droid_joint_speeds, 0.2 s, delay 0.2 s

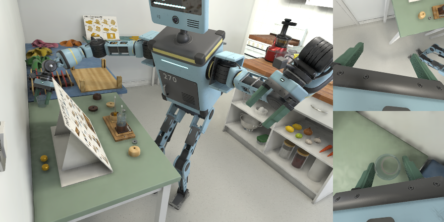R joints 105 65 -94 56 -67 50 -39, 611 -583 32, 45 17 -88, 35 -94 0, 63. L joints 117 67 -40 69 95 -115 -40, 497 527 389, 33 -39 -86, -76 -65 0, 110. Torso joints 403. Base. Camera 1127 622 678, -73 -48 -49, -60 80 11

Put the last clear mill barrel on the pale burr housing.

[0.00, 0.00, 0.00, 0.01, 0.00, 0.00, 0.00, 0.43, 0.00, 0.00, 0.00, 0.00, 0.00, 0.00, 0.00, 0.00, 0.000, 0.000, 0.000, 0.00]
